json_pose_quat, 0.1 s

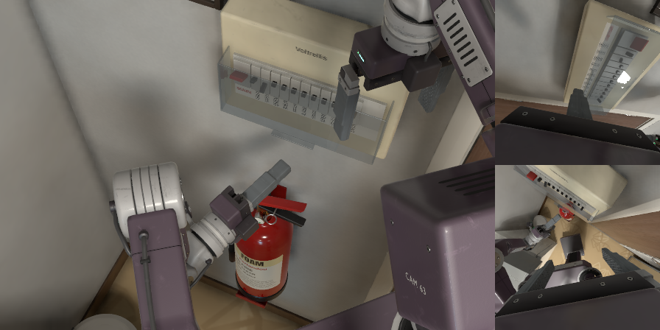R 301 -168 1616, 0 0 -100, 0 -100 0, 110. L 435 -96 1316, 39 -91 14, -5 13 99, 0. Camera -67 157 2241, 49 -18 -85, -36 -93 0
{"right": {"position": [0.301, -0.168, 1.616], "rotation": [0.000, -1.000, 0.000, 0.001], "gripper": 0.110}, "left": {"position": [0.435, -0.096, 1.316], "rotation": [0.739, 0.644, 0.131, 0.150], "gripper": 0.000}}

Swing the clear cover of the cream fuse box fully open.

{"right": {"rotation": [0.000, -1.000, 0.000, 0.000]}, "left": {"position": [0.440, -0.100, 1.312], "rotation": [0.739, 0.643, 0.133, 0.151]}}
